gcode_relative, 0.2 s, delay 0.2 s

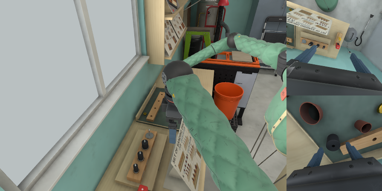R 757 -651 90, 19 -6 -98, 31 95 1, 72. L 619 314 584, 0 0 -100, 0 100 0, 110. Base. Camera 581 770 1058, 25 -77 -59, -96 -26 -6

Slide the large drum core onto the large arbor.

T2 G91 G1 X0.3 Y0.4 Z-0.2
